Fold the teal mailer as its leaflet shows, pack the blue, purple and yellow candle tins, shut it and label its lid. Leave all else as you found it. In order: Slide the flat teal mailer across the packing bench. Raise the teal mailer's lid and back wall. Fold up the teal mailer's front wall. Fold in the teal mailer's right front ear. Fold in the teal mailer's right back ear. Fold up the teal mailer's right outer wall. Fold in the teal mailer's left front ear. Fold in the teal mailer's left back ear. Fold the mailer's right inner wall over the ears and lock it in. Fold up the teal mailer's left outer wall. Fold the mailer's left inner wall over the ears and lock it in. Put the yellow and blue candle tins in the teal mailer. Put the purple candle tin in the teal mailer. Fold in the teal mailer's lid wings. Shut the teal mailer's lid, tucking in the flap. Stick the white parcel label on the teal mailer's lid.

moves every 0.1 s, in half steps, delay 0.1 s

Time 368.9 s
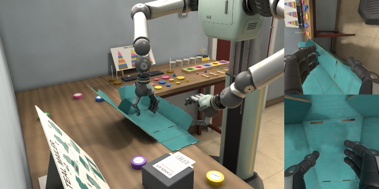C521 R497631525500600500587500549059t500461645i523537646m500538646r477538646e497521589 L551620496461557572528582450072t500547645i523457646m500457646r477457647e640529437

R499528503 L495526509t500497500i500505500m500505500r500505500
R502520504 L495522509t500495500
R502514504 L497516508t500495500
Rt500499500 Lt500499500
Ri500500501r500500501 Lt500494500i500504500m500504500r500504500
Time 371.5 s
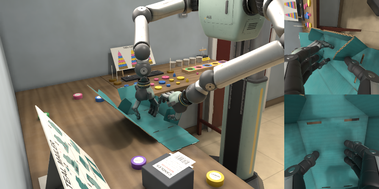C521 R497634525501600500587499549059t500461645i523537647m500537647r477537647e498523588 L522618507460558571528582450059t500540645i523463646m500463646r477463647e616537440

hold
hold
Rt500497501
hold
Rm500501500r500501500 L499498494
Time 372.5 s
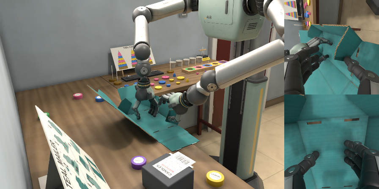C521 R497634525501600500587499549059t500461645i523538647m500538646r477538646e498523588 L523617499460557571528582450059t500539645i523463646m500463646r477463647e617536439

L514488412495508509500e506472490
L499496410487516519500
L477506418482524528500
Rm500501501 L459514431480528534500
L443522445481528535500
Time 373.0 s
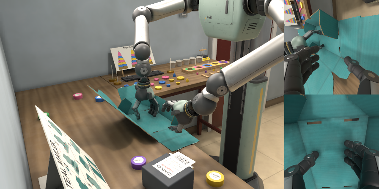C521 R497634525501600500587499549060t500460645i523538647m500538646r477538646e498523588 L522616475460557572506580440059t500539645i523463646m500463646r477463647e617530438

Rt500498501r500501501 L434528458480528534500
L434530478482524528500
L444530502487516519500
L459530526492506511500
L473524541497500504500
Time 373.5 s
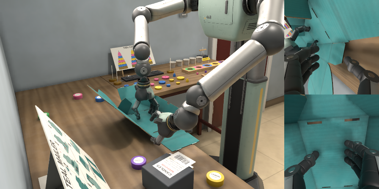C521 R497634525501600500587499549060t500460645i523538647m500538647r477538647e498523588 L505625470461557572473568432059t500539645i523463646m500463646r477463647e595535446

Ri500501500 L490510540503494496500
L508490532506490489500
Rt500498500 L518476525509486482500
L519470522511482477500
L515474528514480473500
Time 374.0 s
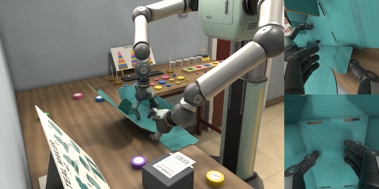C521 R497634525501600500587499549060t500460645i523538647m500538647r477538647e498523588 L506623477460557572485573433059t500539645i523463646m500463646r477463647e598536445

L509476533514478473500
L502478537517478474500t500499500
L496482537517480474500
Rr500500499 L489486538515482475500e491502504
Rr500500499 L484490541512484479500
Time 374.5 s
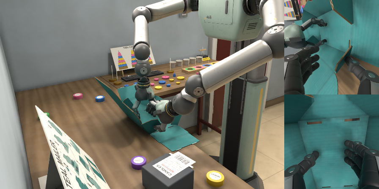C521 R497634525501600500587499549060t500460645i523538647m500538647r477538647e498523588 L507618486460557572516581444060t500541645i523463646m500463646r477463647e604536443

L478494542508488485500t500498500
Rm500499500 L473498541
Rr500500501 L473502537
L478506528t500497499
Ri500501501 L486504518
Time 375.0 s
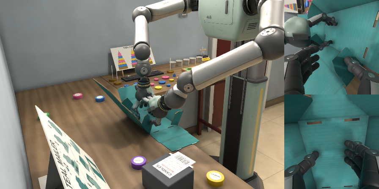C521 R497634525500600500587500549060t500460645i523538646m500538646r477538646e498523588 L500617496460557572527582450059t500539645i523463646m500463646r477463647e598538446

Rt500499500 L493502508
Lt500499500
hold
Lt500500501
L507498497t500501500
L519496489t500501500
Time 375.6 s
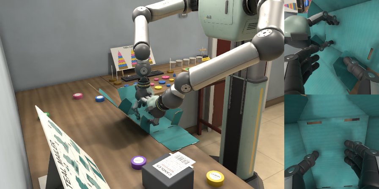C521 R497634525501600500587499549060t500460645i523538646m500538646r477538646e498523588 L499618497460557572527582450057t500538645i523463646m500463646r477463647e597539447

L535490477498502501500
Rm500499501 L551484463496504506500t500502500
L564474448493510512500
Rt500500501 L571468436490516520500
L565464432488520526500i500499500m500499500r500499500
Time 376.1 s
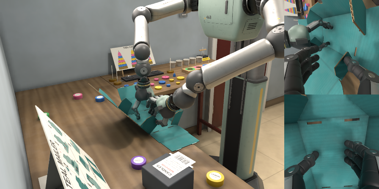C521 R497634525501600500587499549060t500460645i523538646m500538646r477538646e498523588 L512613487460557571519581445059t500539645i523463646m500463646r477463647e612533439

L557464433485524529500
L539464437484528536500t500501500i500498500m500498500r500498500e529460486
Ri500501501 L519470447484530541500
L507472450481532544500t500502500i500498500m500498500r500498500
L506472451482532546500
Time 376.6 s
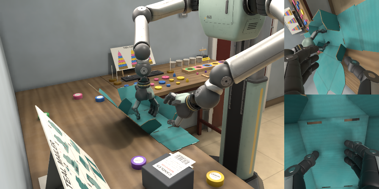C521 R497634525500600500587500549060t500460645i523538647m500538647r477538647e498523588 L523605471459555573483574435061t500540645i523461646m500462646r477461647e620525436

Ri500500501r500499500 L505472454482532546500t500503500i500498500m500498500r500498500
L500474458480530547500
L486478467481530549500
L476484476483528548500
Rt500500499 L466488485482526546500
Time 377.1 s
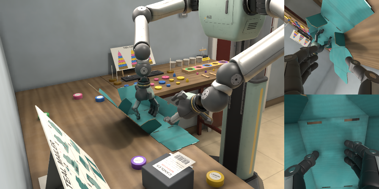C521 R497634525500600500587500549060t500460645i523538647m500538647r477538647e498523588 L523598458457549576437544436065t500542645i523459646m500460646r477460647e619520435

L465490486482526546500
L470490488485524543500
L475492490486518535500
Rt500501500 L484494494491510522500
L494496501496506511500
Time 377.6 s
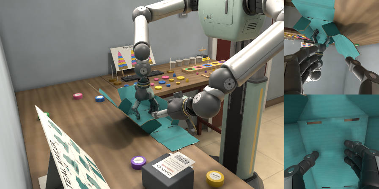C521 R497634525501600501587499549060t500460644i523538647m500538647r477538647e498523588 L515596454456543579414505449066t500543645i523459646m500460646r477459647e610521437

hold
Rt500501501
hold
hold
hold
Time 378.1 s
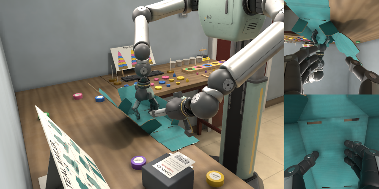C521 R497634525501600500587499549060t500460645i523538647m500538647r477538647e498523588 L514595454456542579412500452066t500543645i523459646m500460646r477459647e609521438

hold
Rt500502500 L478512499
L454524497
L433538498
L423546496
Rm500499500 L432538501
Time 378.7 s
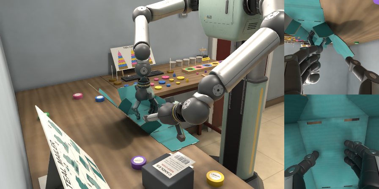C521 R497634525501600500587499549060t500460645i523538647m500538647r477538647e498523588 L503601453456542580412500452066t500543645i523459646m500459646r477459647e592530446

L448526507
L459518506500498500500e435558577
L466516516e446562578
L469508537e482522528
L474498552t500499500i500501500e514480478
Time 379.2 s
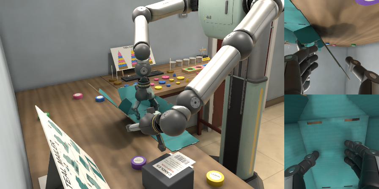C521 R497634525501600500587499549060t500461645i523538647m500538647r477538647e498523588 L490609455457542580412500452066t500543645i523459646m500459646r477459647e577543462

L482490551e520466468
Rm500498500 L492486544t500497500i500502500m500503500r500502500
L503482530t500496500m500502500
L510478517t500499500i500501500m500501500r500501500
L514476511t500497500i500503500m500503500r500503500
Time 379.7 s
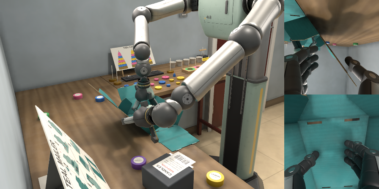C521 R497634525501600500587499549060t500461645i523538647m500538647r477537647e498523588 L487606466456542579413500452062t500540645i523461646m500461646r477461647e584534452

L516476510t500495500i500505500m500505500r500505500
Rr500500501 L514474511497500499500i500505500r500505500
L509476515t500495500i500505500m500505500r500505500
L505478520495500498500t500495500i500505500m500505500r500505500
Ri500499500 L502478523492500497500t500495500i500505500m500505500r500505500
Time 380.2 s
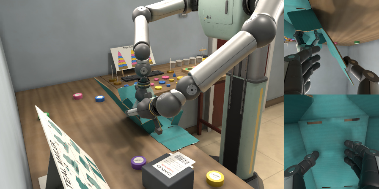C521 R497634525501600500587499549060t500461645i523538647m500538647r477537647e498523588 L491600468456543579413500451051t500535645i523466646m500467646r477466647e590526446

L502478523491500495500t500495500i500505500m500505500r500505500
L501480526490502494500t500495500i500505500m500505500r500505500
L496480529490502494500t500495500i500505500m500505500r500505500
L493480532490500494500t500495500i500505500m500505500r500505500
L492480535488500493500t500495500i500505500m500505500r500505500
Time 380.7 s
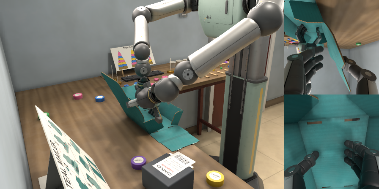C521 R497634525501600500587499549059t500461645i523538646m500538647r477537647e498523588 L491595474458551575412499452039t500530645i523473646m500473646r477473647e591518444

L491480533488500493500t500495500i500505500m500505500r500505500
Rr500501500 L490482531489500492500t500495500i500505500m500505500r500505500
L492486526493500490500t500495500i500505500m500505500r500505500
L493490519499500489500t500495500i500505500m500504500r500505500
L494494511504500489500t500496498i500501499m500501499r500502499
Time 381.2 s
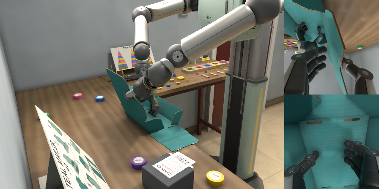C521 R497634525501600500587500549059t500461645i523538646m500538646r477538646e498523588 L488590482463561570413502451024t500523645i523481646m500481646r477481647e587509445

Ri500499501m500498501 L497496508507502488500t500488495i500505498m500505498r500505498
L497496508507502488500t500487495i500505498m500506498r500506498
L496496506505500491500t500481492i500509497m500509497r500509497
Rt500501500r500501501 L498496505504500494500t500484492i500508497m500508497r500508497
Ri500498501 Lt500485493i500510497m500510497r500510497
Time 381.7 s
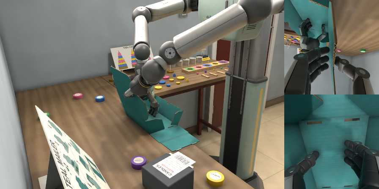C521 R497634525501600500587499549059t500461645i523538646m500538647r477538646e498523588 L487590484469561573413513452005t500510640i523487644m500488644r477488644e584509448

Lt500488495i500511497m500509498
Li500511497
Lr500507498
Lt500489496i500510497r500506499
Lt500491496i500509497m500507498r500505499
Lt500491496
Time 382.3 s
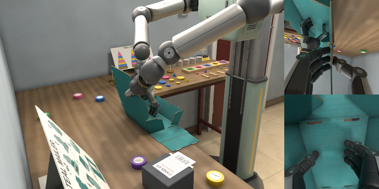C521 R497634525501600500587499549059t500460645i523538647m500537647r477537647e498523588 L488589484470560574413515452000t500507641i523490645m500491645r477492645e583510448

Lt500492496i500509497
Rm500499500 Lt500492497m500506498
Li500508497
Rr500502500
R504512503i500498500
R504502505
R505486506 L500502504
R505460506497500504500i500499500 L500502504r500504499
R506434508494500505500i500501500m500501500r500499500
R510414513490500507500t500499500e478446537
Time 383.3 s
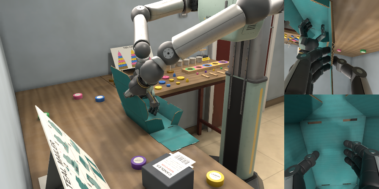C521 R498630526500600500587500549058t500461645i523536647m500537647r477539647e497521590 L487589483470560574413515452000t500507641i523490646m500491645r477493645e583510448

R512404521486500507500t500498500i500502500m500502500r500500499e475436554 L504502505
R514406535483498506500i500502500r500501500e473442575
R516418552479498503500t500498500i500503500m500502500
R514434573474498501500t500497500i500504500m500504500r500503500
R513448589471496498500t500498500i500502500m500502500r500502500
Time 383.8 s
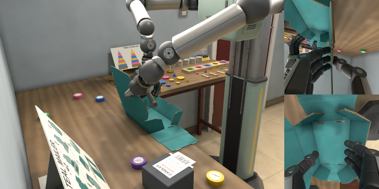C521 R501606534494598483586514549061t500460645i523539647m500539647r477539647e489505617 L487589484470560574413515452000t500507641i523490646m500491645r477493645e583509448

R509460600471494496500t500495500i500504500m500505500r500504500
R500476604474494492500t500498500i500502500m500502500r500502500
R486492606478496491500t500495500i500505500m500505500r500505500
R474504609479496488500t500498500i500502500m500502500r500502500
R470510609479496488500t500495500i500505500m500504500r500505500
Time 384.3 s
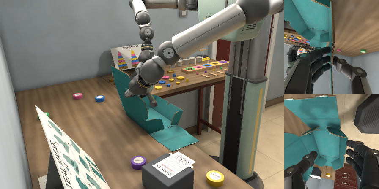C521 R501598561500592460585521548071t500455645i523544647m500544647r477544647e498508665 L487589484470560574413514452000t500507641i523490646m500491645r477493645e583510448

R470510609479494488500t500498500i500502500m500502500r500502500
R470508609480494490500t500495500i500505500m500505500r500504500
R471510602481496489500t500498500i500502500m500502500r500502500
R479510578487496491500t500495500i500504500m500505500r500505500
R488512554491498491500t500498500i500501500m500501500r500502500
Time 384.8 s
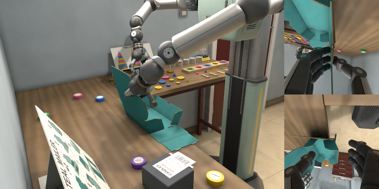C521 R493601589512582444585521548079t500451645i523548647m500548647r477548647e519511691 L487589484470560574413514452000t500507641i523490646m500491645r477493645e583510448

R495512527497498493500t500495500i500504500m500504500r500504500
R501512513499500494500t500498500i500502500m500501500r500501500
R503512507501500493500t500495500i500505500m500504500r500504500
R503512507501500493500t500498500i500501500m500501500r500501500
R503512507502500495500t500495500i500504500m500504500r500504500
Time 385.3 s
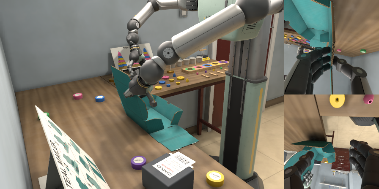C521 R492604595518579441586516548088t500446645i523553647m500552647r477552647e520512691 L487589484470560574413514452000t500507641i523490646m500491645r477493645e583510448

R504512509502500495500t500498500i500501500m500502500r500501500
R504512509499500494500t500496500i500504500m500505500r500505500
R504512509499500494500t500499500i500501500m500502500r500502500
R502512510501498493500t500496500i500504500m500504500r500505500
R502512510502498495500t500498500i500502500m500501500r500501500
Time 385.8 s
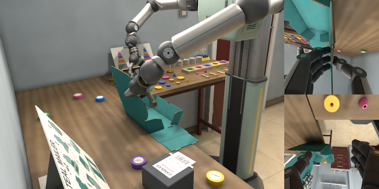C521 R492608598523578442587511548095t500443645i523555647m500556647r477556647e518513690 L487589484470560574413514452000t500507641i523490646m500491645r477493645e583510448

R503512507500500496500t500495500i500505500m500504500r500504500
R503512507499500494500t500498500i500502500m500502500r500501500
R504512509501500493500t500495500i500504500m500505500r500505500
R504510509502500495500t500498499i500502499m500502499r500502499
R503508505500500496500t500495499i500505499m500504499r500505499e489496490
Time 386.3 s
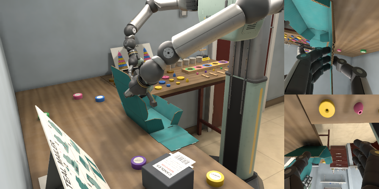C521 R493612600528577442587505549105t500438645i523560647m500561647r477561647e517514689 L487589484470560574413514452000t500507641i523490646m500491645r477493645e583510448

R502506504t500493500i500507500m500507500r500507500
R501502502t500490500i500509500m500509500r500509500
Rt500491501i500509500m500509500r500509500
Ri500506500m500506500r500506500
Rt500496500
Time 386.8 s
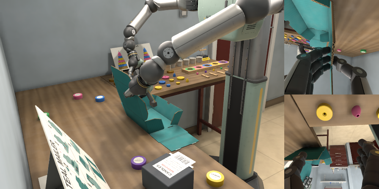C521 R493613601529576442587504549126t500427645i523572646m500572646r477572646e516513688 L487589484470560574413514452000t500507641i523490646m500491645r477493645e583510448

hold
hold
R505498497
hold
hold
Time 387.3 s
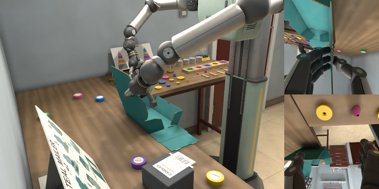C521 R493613601529576442587504549126t500424645i523574647m500574647r477574646e516513688 L487589484470560574413514452000t500507641i523490646m500491645r477493645e583510448

hold
R509504481494500501500
R518512463487500501500 Li500508498m500505499r500505498
R524524453487500500500
R526532452490502498500
R525530455496502500500 L503504501
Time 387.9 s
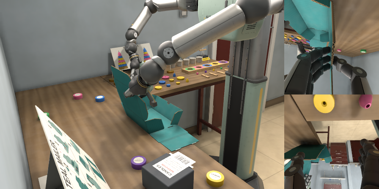C521 R496616594529572437587507549126t500424645i523574647m500574647r477574647e514515686 L487589484470560574413514452000t500508642i523490646m500491646r477493645e583510448

R522522458499500507500
R518506463500502518500
R514494465500504529500
R512486468500506533500
R511484466501506535500
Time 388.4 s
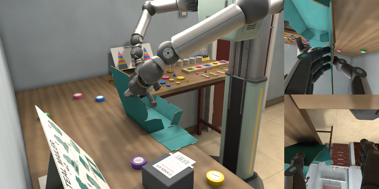C521 R501620582517574435586521547126t500424645i523574647m500574647r477574647e513518684 L487589484470560574413514452000t500508642i523490646m500491646r477493645e583510448

R509484467502506537500
R510484464502506537500
R512484455503506534500
R511484444505508533500e467516458
R514486436504512531500e458522443
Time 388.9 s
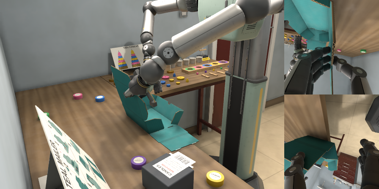C521 R502617573491577436578545543126t500425645i523574647m500574647r477574647e512520683 L487589484470561574413514452000t500508642i523490646m500491646r477493645e583510448

R514490436505512529500
R515496447505510524500
R512496459504508518500
R508498479502506510500
Rt500499499
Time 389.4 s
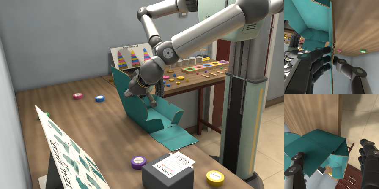C521 R505614557467574442569561538126t500425645i523574647m500574647r477574647e502528666 L487589484470560574413514452000t500508642i523490646m500491646r477493645e583510448

hold
R501500502
R502500499
R505502491501500502500
R508502483504502503500t500501500i500499500m500499500r500499500
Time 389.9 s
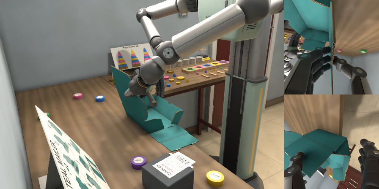C521 R505615556465574442569562538126t500424644i523574647m500574647r477574647e502529665 L487589484470560574413514452000t500508642i523490646m500491646r477493645e583510448

R502502472505504502500
R496500464506504499500t500503501i500499500m500499500r500498500 L505502502
R488500461508504498500t500503501 L511502506497500504500
R482498462510504498500t500509503i500496501m500496501r500496501e470490432 L516500510
R486498467509504496500t500518505i500491503m500491503r500492503e476490434 L521500512496500506500
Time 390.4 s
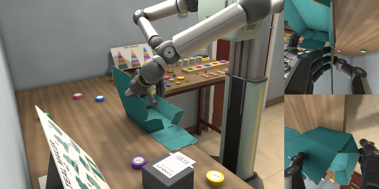C521 R503615547464578448571559539126t500428645i523572647m500572647r477571647e496529651 L488589485469561573413513452000t500508642i523490646m500491646r477493645e585509447

R490500474511504495500t500528505i500486504m500485504r500486504 L522500514496500506500
R495500480513504494500t500529504i500486504m500484504r500485504 L523502516496500506500
R498502481513504494500t500524501i500487502m500487502r500488502 L523502516496500506500e517492490
R499502483513506494500t500518500i500489501m500489501r500491501 L523502516496502506500e514490493
R499502483513506494500t500511499r500494500 L521502517496502506500
